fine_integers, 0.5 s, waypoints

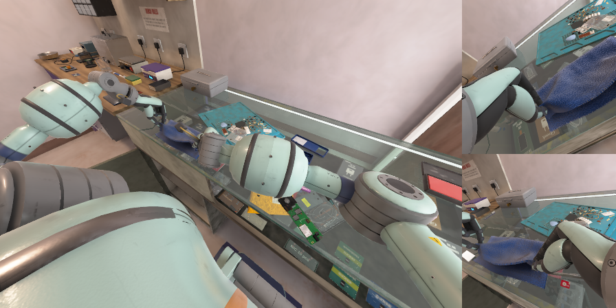R 358 392 49, -11 70 -70, 99 15 -1, 0, tips 14 38 125, 17 51 125, 6 46 62, -10 43 55. L 359 605 47, -1 0 -100, -100 1 1, 0, tips 18 -39 124, 16 -55 125, 6 -45 63, -10 -44 55. Camera 111 49 415, 55 42 -72, 60 -80 -1
35792,39173,4897,-16083,-18528,-6620,0,1447,3830,12550,1669,5109,12544,603,4554,6243,-984,4332,5545,35873,60450,4733,22101,-22314,-106,0,1781,-3853,12386,1617,-5550,12490,647,-4507,6274,-990,-4364,5546

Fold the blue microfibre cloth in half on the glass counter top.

35295,39008,4461,-16079,-18525,-6605,25,1695,5774,11868,1999,3390,11868,605,4556,6234,-986,4334,5538,35203,60690,4591,22181,-22198,-2,0,1655,-5162,11879,1819,-4357,12053,642,-4513,6274,-988,-4303,5571
